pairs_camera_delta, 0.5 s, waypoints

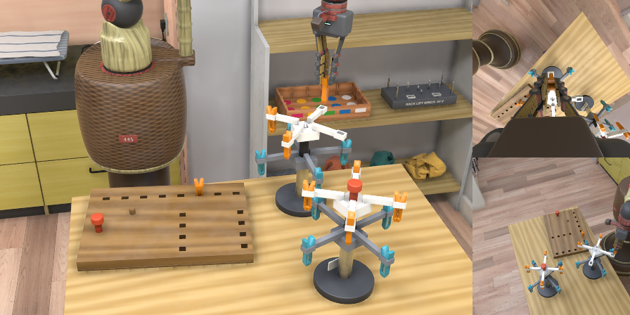R 238 -212 1673, -2 86 51, 84 29 -46, 13. Camera 1059, 0 -84 -54

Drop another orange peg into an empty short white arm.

position x=-6 y=+8 z=-1 rotation rx=+0.1 ry=-0.4 rz=-0.2 grip=-4
